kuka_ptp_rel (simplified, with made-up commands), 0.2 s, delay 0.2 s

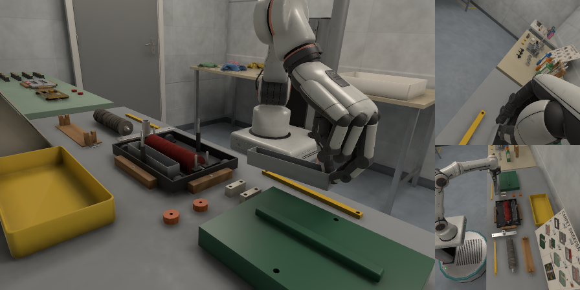R joints -36 25 81 19 66 -89, 519 480 919, 0 1 -100, -2 100 1, 0, tips 21 58 176, 35 75 178, 7 76 177, -14 58 82, -31 59 74. Torso joints 362. Camera 1016 686 1145, -65 -67 -35, -73 68 4

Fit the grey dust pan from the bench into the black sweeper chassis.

PTP_REL {A1 3.96, A2 -3.77, A3 2.82, A4 -0.30, A5 3.40, A6 -3.76}
